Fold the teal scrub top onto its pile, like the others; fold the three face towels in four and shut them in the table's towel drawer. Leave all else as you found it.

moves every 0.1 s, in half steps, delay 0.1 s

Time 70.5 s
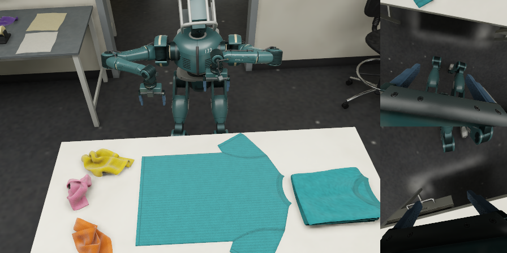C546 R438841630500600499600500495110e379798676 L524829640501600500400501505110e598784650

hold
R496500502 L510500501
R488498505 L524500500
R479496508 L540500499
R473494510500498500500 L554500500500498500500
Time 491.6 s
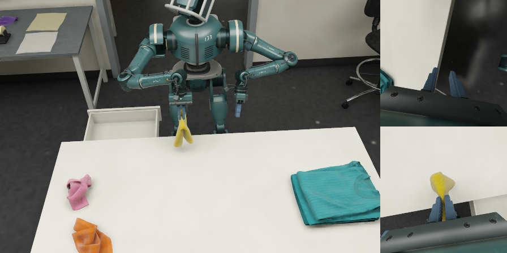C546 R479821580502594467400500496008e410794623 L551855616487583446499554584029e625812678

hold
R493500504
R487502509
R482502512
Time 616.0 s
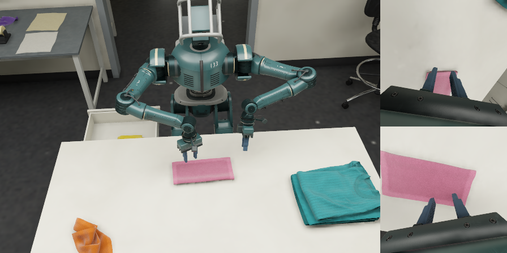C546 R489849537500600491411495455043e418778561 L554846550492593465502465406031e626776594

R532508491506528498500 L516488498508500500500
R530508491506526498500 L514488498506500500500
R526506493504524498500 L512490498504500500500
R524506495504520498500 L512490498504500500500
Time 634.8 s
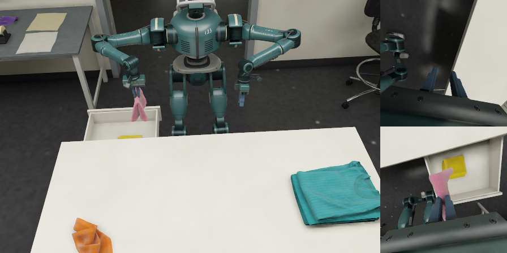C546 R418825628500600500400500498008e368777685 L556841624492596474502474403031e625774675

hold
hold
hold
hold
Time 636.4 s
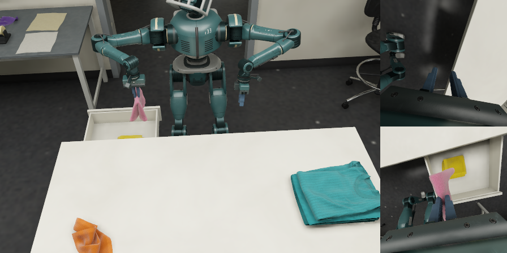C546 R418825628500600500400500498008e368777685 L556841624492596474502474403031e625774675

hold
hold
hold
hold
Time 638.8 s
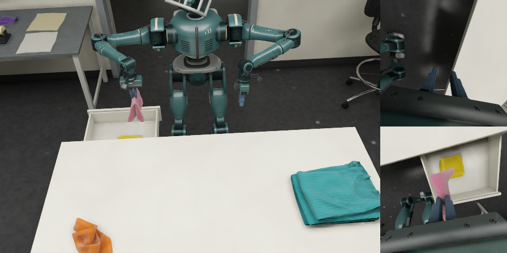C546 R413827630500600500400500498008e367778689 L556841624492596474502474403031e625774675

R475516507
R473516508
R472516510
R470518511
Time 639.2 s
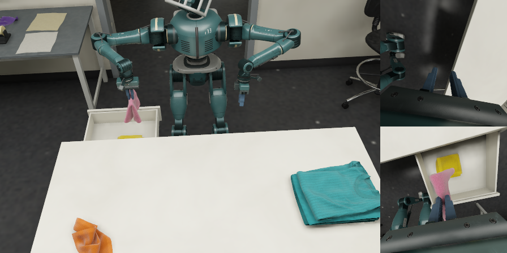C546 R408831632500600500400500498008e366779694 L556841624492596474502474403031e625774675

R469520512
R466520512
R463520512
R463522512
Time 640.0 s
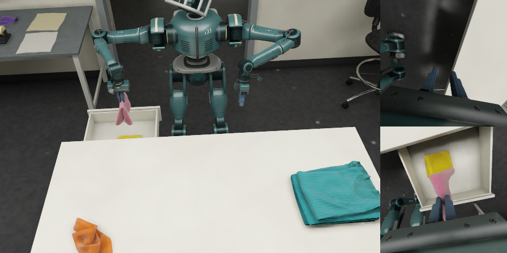C546 R393840637500600500400500498008e364782706 L556841624492596474502474403031e625774675

R463522512
R463524514
R462524513
R462522513
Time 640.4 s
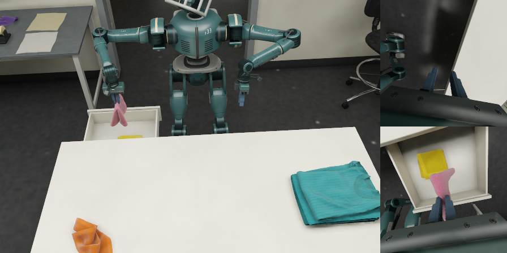C546 R385845639500600500400500498008e364782711 L556841624492596474502474403031e625774675

R463522512
R464524513
R464526513
R466528512e504506512
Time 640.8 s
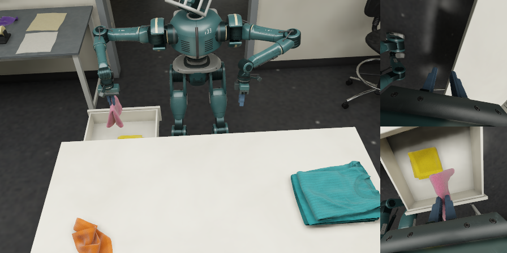C546 R377850642500600500400500498008e365782715 L556841624492596474502474403031e625774675

R465528510e502508509
R468526508
R479518506
hold
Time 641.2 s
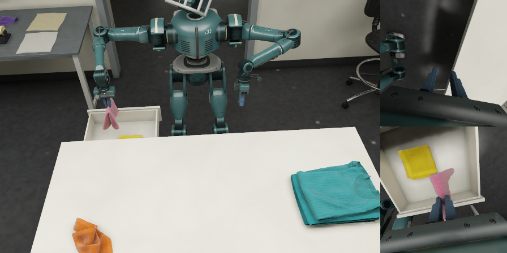C546 R371856644500600500400500498008e365783717 L556841624492596474502474403031e625774675

hold
hold
hold
hold
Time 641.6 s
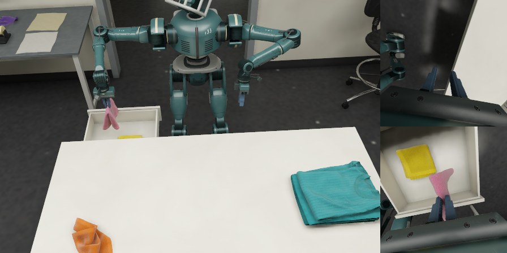C546 R370856644500600500400500498008e365783717 L556841624492596474502474403031e625774675

R500498497
hold
hold
hold
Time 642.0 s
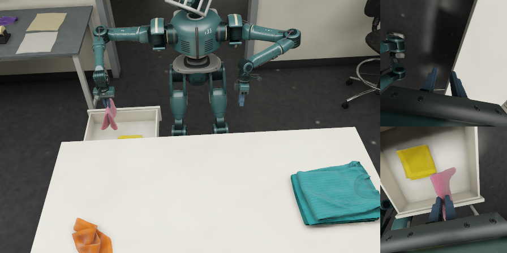C546 R370856644500600500400500498008e365783717 L556841624492596474502474403031e625774675

hold
hold
R485512504
R473524508
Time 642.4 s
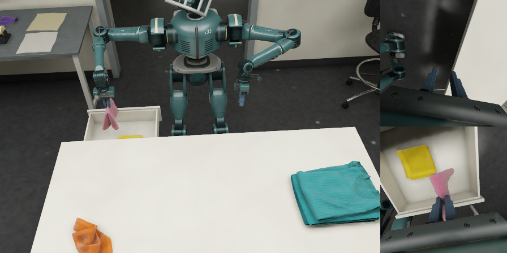C546 R370856644500600500400500498008e365783717 L556841624492596474502474403031e625774675

R466532512
R465530510
R465530510
R466528509
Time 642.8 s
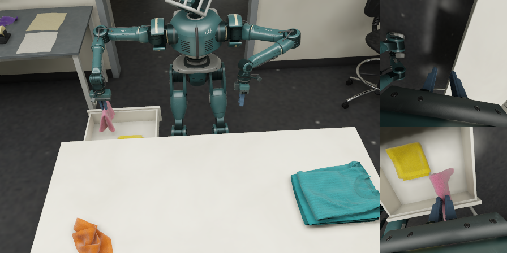C546 R363863646500600500400500498008e365783717 L556841624492596474502474403031e625774675

R466528509
R469530509
R485536507
R505540503
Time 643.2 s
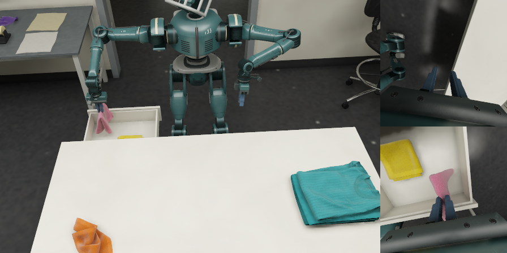C546 R356869648500600500400500498008e365783716 L556841624492596474502474403031e625774675

R517540502501500502500
R521534501500500503500
R528524500499500506500
R538516500499500508500
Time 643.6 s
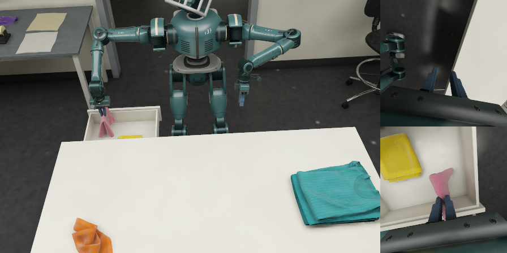C546 R360877648499600500400499498008e365783713 L556841624492596474502474403031e625774675

R544512501500500510500
R542512502500502510500
R538512500499500508500
R537510501499500508500
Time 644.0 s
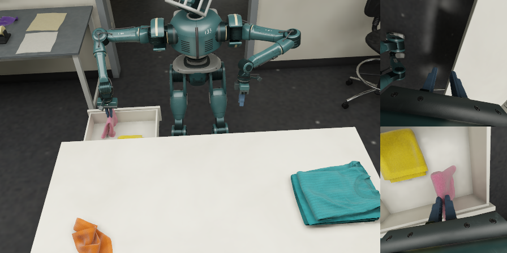C546 R369880648492600500400492498008e364783711 L556841624492596474502474403031e625774675

R537508501501500507500
R536508500501500507500
R531508501501500507500
R531508501501500507500
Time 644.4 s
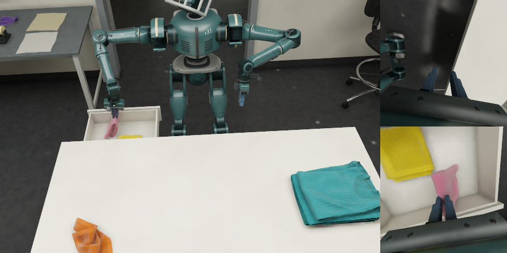C546 R376882648487599500401487498008e364784707 L556841624492596474502474403031e625774675

R528506500499500506500
R526504500499500506500
R524504501499500506500
R521506501499500506500
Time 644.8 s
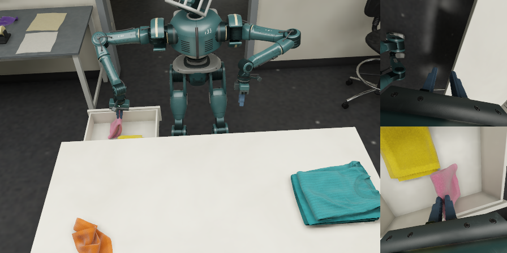C546 R382883648483599499401483498008e365784704 L556841624492596474502474403031e625774675

R518506501501500504500
R516504500501500504500
R516502500
R514502502500500503500
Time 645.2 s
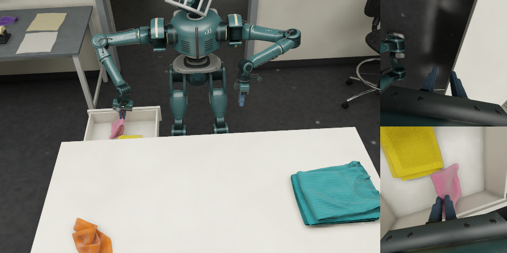C546 R386884648480598500402480498008e365785701 L556841624492596474502474403031e625774675

R508502501
hold
hold
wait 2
R504502499
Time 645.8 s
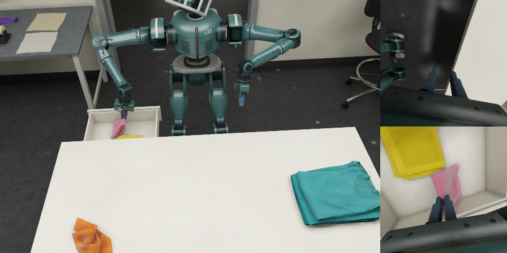C546 R388884649480598499402480498008e365786699 L556841624492596474502474403031e625774675

R510506500
R518508501
R523510500e503502475
R526514500e506504469
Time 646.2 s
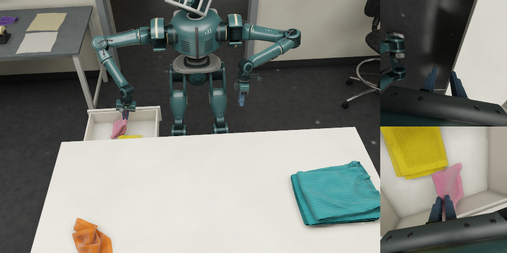C546 R390886649480598500402480498008e365786698 L556841624492596474502474403031e625774675

R530516499e507504467
R534518504501500502500e509514467
R534516501e509516470
R535518502e509518473
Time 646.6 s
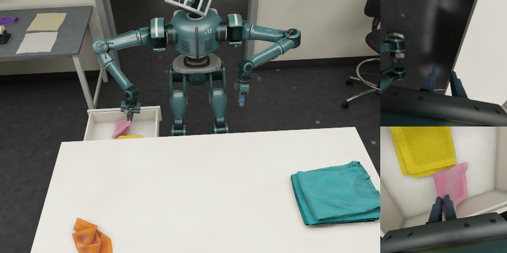C546 R397889649479598500402479498008e367787691 L556841624492596474502474403031e625774675

R536518500e510518471
R536518500e511514468
R534518501
R533518499
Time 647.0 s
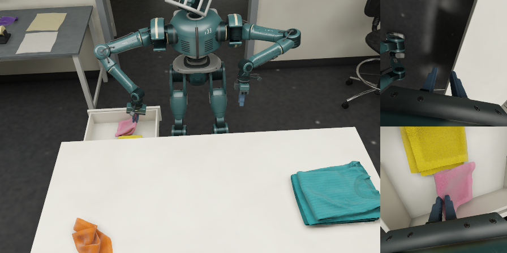C546 R404893649479598500402479498008e369791685 L556841624492596474502474403031e625774675

R534520501500500500500
R534520501500500497500
R534520501
R533518499499500498500
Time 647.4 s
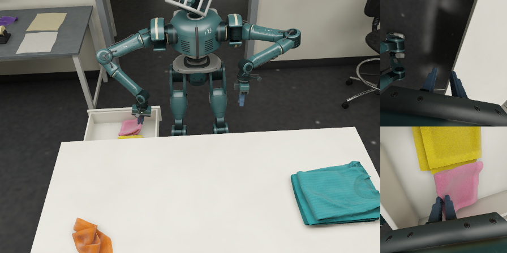C546 R411897649480598500402480498008e372795679 L556841624492596474502474403031e625774675

R533518499499500498500
R530516502
R524514501500500497500
R518510501
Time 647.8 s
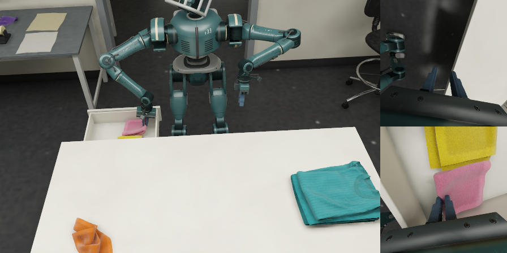C546 R418901649481598500402481498008e375798674 L556841624492596474502474403031e625774675

R514508499
hold
hold
hold
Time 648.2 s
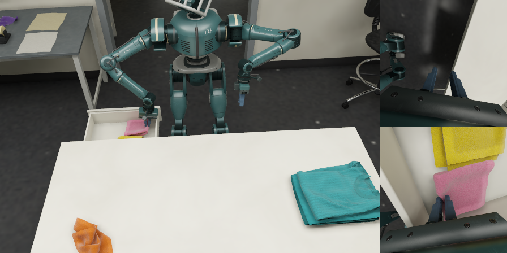C546 R420902649482598500402482498008e377800672 L556841624492596474502474403031e625774675

hold
hold
R498500501
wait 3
R503500500
R506502501500500500505
R508502501
R508502501500500500508
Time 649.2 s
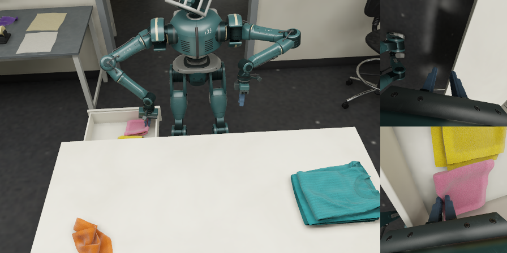C546 R421902649482598500402482498013e377800672 L556841624492596474502474403031e625774675

R508502501
R508502501500498500505
R508502501
R506500501
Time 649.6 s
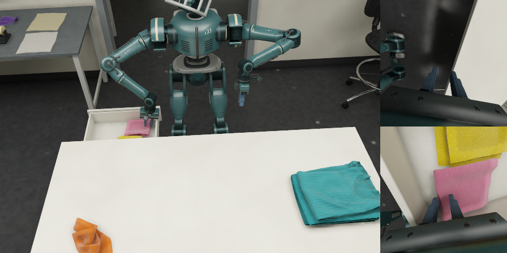C546 R423903649483598500402483498026e377801671 L556841624492596474502474403031e625774675

R503500500
hold
hold
hold
R502488499500502497500
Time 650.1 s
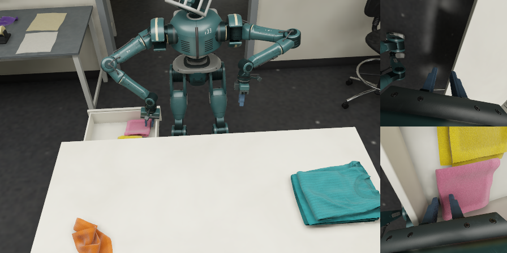C546 R423903650482598500402482497026e378802670 L556841624492596474502474403031e625774675

R504474499501502494503e491482508
R506458498499500493500e484474515
R506450498500500490500e479470525
R499444493500502490500e477468532
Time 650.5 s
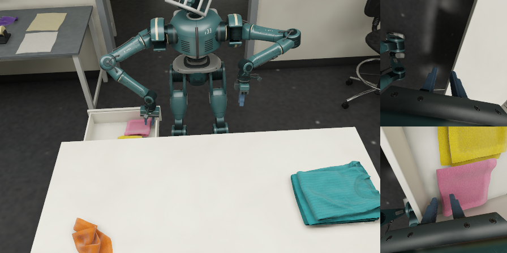C546 R424898649486599500401486498029e376798672 L556841624492596474502474403031e625774675

R492442486500502490500e478464533
R488442482501500492500
R485444478501500492500
R482444478501500494503
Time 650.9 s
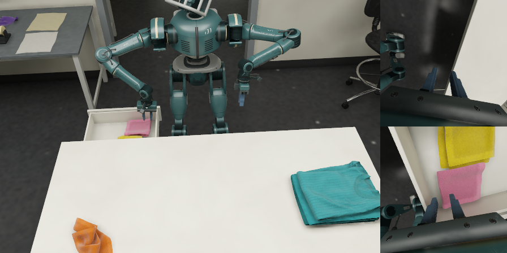C546 R423886647493600500400493498029e371791679 L556841624492596474502474403031e625774675

R482444478501500494500
R484446480499500493500
R485450481499500493500
R489460486
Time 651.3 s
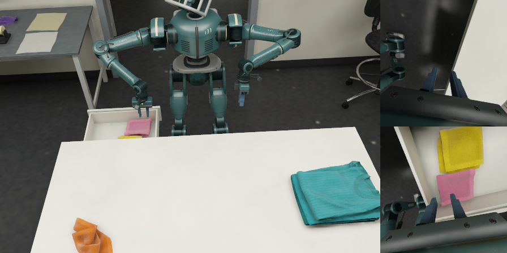C546 R419874643498600500400498498032e368787686 L556841624492596474502474403031e625774675

R493470488500500497500
R495484494
hold
hold
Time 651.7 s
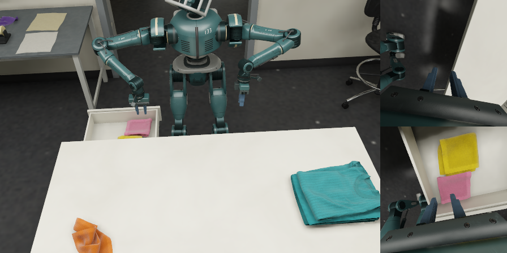C546 R418867640500600500400500498032e367785690 L556841624492596474502474403031e625774675

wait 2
R495492491497500500500
R491480479494500499500
R485468468493500501500
R480460462490500500500
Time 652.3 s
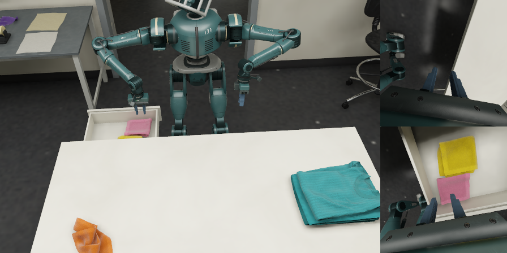C546 R416865638500600498400500498032e367784690 L556841624492596474502474403031e625774675

R476454458489500499500
R475452453489500499500
R475450453487500500500
R475450453487500500500
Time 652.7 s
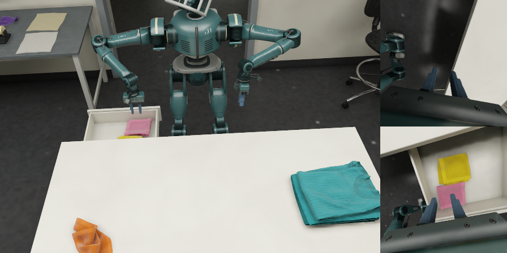C546 R412856630501600490400501498032e366783693 L556841624492596474502474403031e625774675

R475450453487500500500
R477452455487500500500
R478454456488500502500
R479456458488500502500
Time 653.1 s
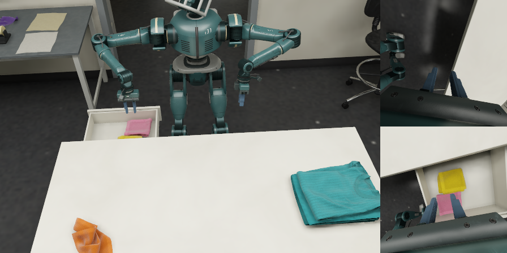C546 R407846620501598481400501498032e366782694 L556841624492596474502474403031e625774675

R482464465490500500500
R487474474
R493486488497500500500
hold
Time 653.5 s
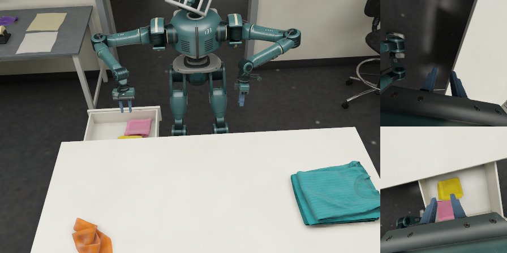C546 R403838613501597475400500498032e366781693 L556841624492596474502474403031e625774675

R500500500
hold
hold
hold
B503500500
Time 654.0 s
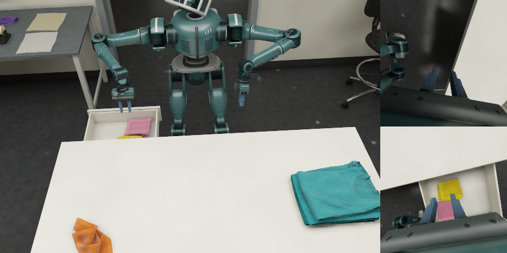C546 R403837613501597474400500498032e366781693 L556841624492596474502474403031e625774675

B511500500
B522500501
B534501501
B545501501
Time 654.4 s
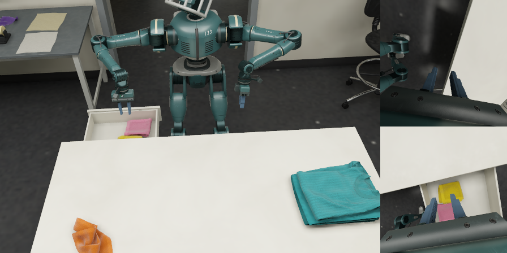C546 R403837607501597474400500498032e366781688 L556841619492596474502474404031e625774670

B553501501
B560501502
B565501502
B568502502
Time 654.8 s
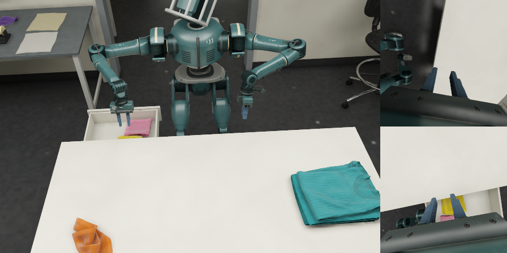C546 R405837583501597474400500497032e367781667 L558841596492596474502474404031e626774650

B568502502
B566501502
B563501501
B558501501
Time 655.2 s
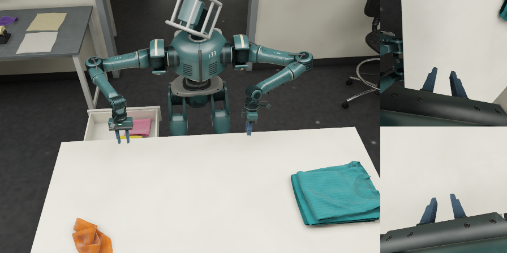C546 R407837554501597474400500497032e369781637 L560841568492596474503474403031e628774622

B550501501
B540501502
B529501501
B518500500
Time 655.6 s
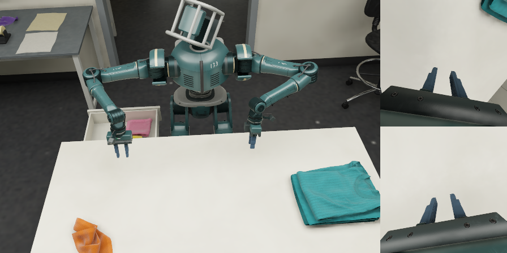C546 R408838534501597475400500496032e370781615 L561841548492596474503474403031e629774601

hold
hold
hold
hold
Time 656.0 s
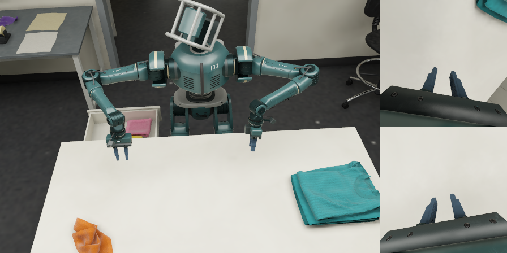C546 R408837531501597474400500497032e370781610 L561841545492596474503474403031e629774596

hold
hold
hold
E501497
E506480
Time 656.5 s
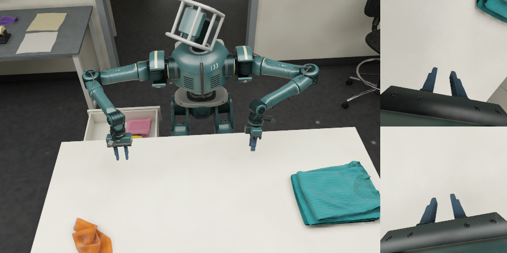C546 R408837531501597474400500497032e370781611 L561841545492596474503474403031e629774596

E513456
E519436
E519435
E513455
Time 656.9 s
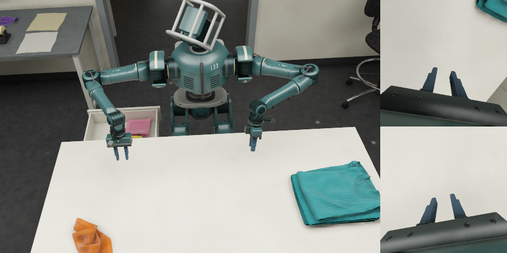C546 R408837531501597474400500497032e370781611 L561841545492596474503474403031e629774596

hold
hold
hold
hold
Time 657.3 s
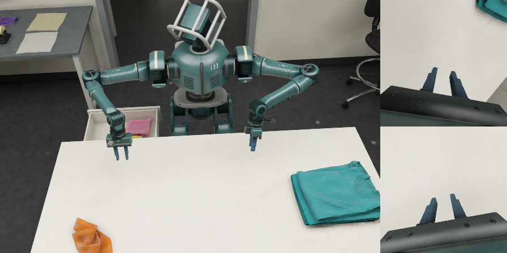C546 R408837531501597474400500497032e370781611 L561841545492596474503474403031e629774596

hold
hold
R496502486496502500500
R491504472491506501500
R486506457485510503500
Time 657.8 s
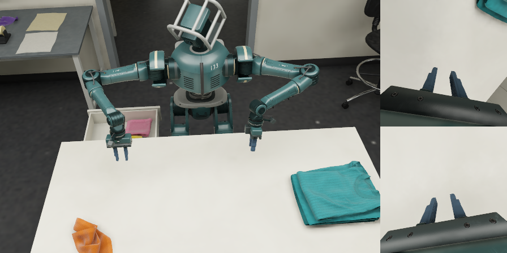C546 R408838529501596472400500498032e370781610 L561841545492596474503474403031e629774596

R481506445482514505503
R476508437479516504500
R474508431477516505500
R475510428477516505500
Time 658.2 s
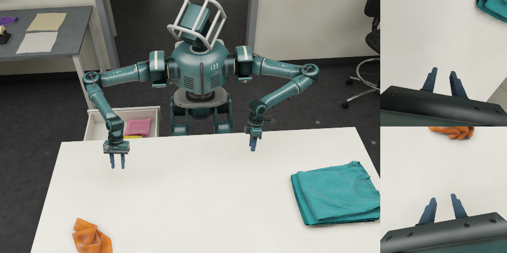C546 R404839517495592460400498508035e371781606 L561841545492596474503474403031e629774596

R477508427474516505500
R475508428474516505500
R473506429474516505500
R475508428474518505503
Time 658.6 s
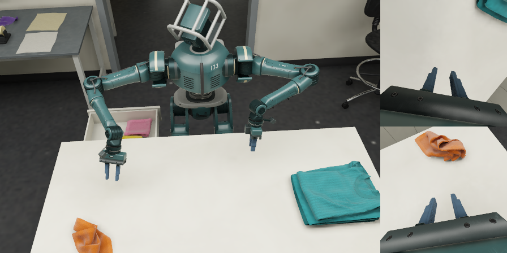C546 R398841502487583446402497520035e374783600 L561841545492596474503474403031e629774596

R475506428476518506500e519506459
R476506434477516505500
R479504442479514504500
R482506454483510504500
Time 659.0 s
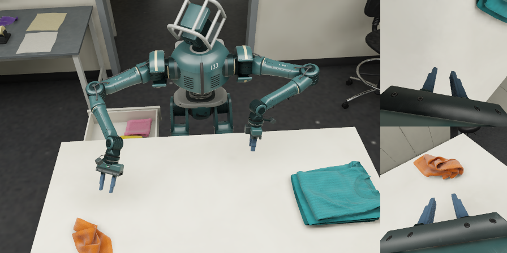C546 R393842487477572435405499532038e377785592 L561841545492596474503474404031e629773596

R487504465488508503500
R492500481
hold
hold
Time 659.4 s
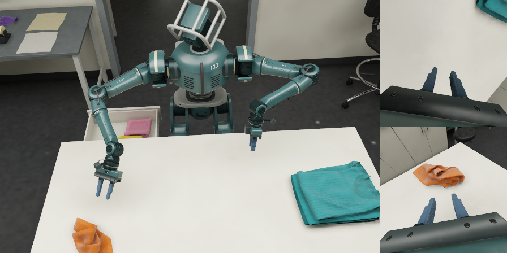C546 R391843481473567431407500537038e380787587 L561841545492596474503474403031e629773596

hold
hold
hold
R499500503
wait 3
R495506492500502500503e502512496 Le502510503
